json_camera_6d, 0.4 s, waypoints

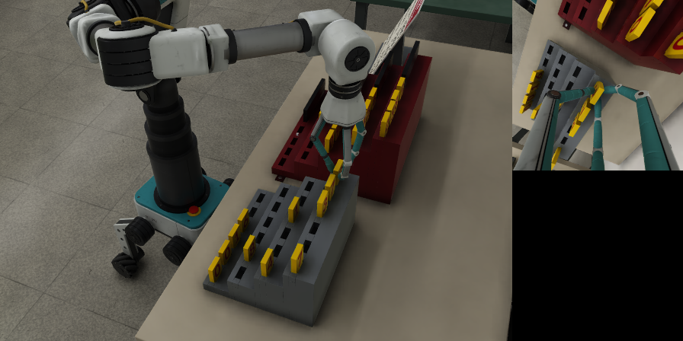R 174 -3 1151, 6 72 70, 92 24 -32, 17, tips 0 -12 201, 14 9 200, -13 9 200. Base. Camera 1772, -5 -72 -70
{"arm": {"position": [0.174, -0.003, 1.151], "rotation": [0.399, -0.655, 0.642, 0.915, 0.242, -0.321], "gripper": 0.017, "thumb": [0.000, -0.012, 0.201], "index": [0.014, 0.009, 0.200], "middle": [-0.013, 0.009, 0.200]}, "base": [0.000, 0.000, 0.000]}

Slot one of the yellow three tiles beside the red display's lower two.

{"arm": {"position": [0.174, -0.003, 1.151], "rotation": [0.399, -0.656, 0.641, 0.915, 0.242, -0.321], "gripper": 0.001, "thumb": [0.000, -0.002, 0.198], "index": [0.012, 0.003, 0.199], "middle": [-0.013, 0.004, 0.199]}, "base": [0.000, 0.000, 0.000]}
